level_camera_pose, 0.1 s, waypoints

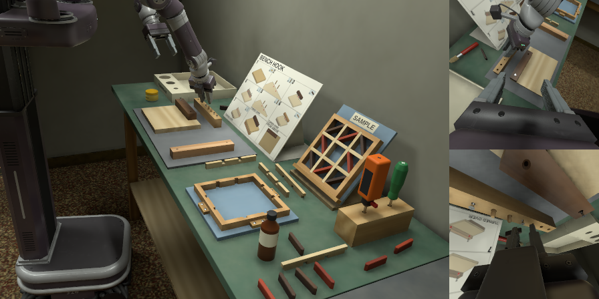R -39 559 1541, 18 87 46, -93 0 37, 23. L -215 395 1604, 46 74 -49, -72 0 -69, 75. Base. Camera 637, 3 45 89, 100 -6 0
R490640635518587546407500537023 L446599651546574451428500431075 B500500500

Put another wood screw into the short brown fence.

R490643635518586548407500536023 B500501500
